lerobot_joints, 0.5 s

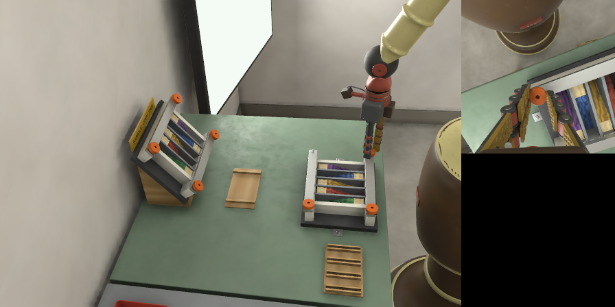R joints 7 -15 44 123 1 27 -169, 346 -35 85, 0 0 -100, 31 95 0, 28. Torso joints 179. Base. Camera 451 1081 1022, 20 -73 -65, -98 -19 -8
{"j1.pos": 6.7, "j2.pos": -15.1, "j3.pos": 44.3, "j4.pos": 123.3, "j5.pos": 0.5, "j6.pos": 27.3, "j7.pos": -168.9, "grip.pos": 21, "t1.pos": 178.9, "forward.pos": 0.0, "left.pos": 0.0, "turn_left.pos": 0.0}

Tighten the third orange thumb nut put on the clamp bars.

{"j1.pos": 6.6, "j2.pos": -15.0, "j3.pos": 44.1, "j4.pos": 123.5, "j5.pos": 0.1, "j6.pos": 27.0, "j7.pos": -127.4, "grip.pos": 17, "t1.pos": 178.9, "forward.pos": 0.0, "left.pos": 0.0, "turn_left.pos": 0.0}
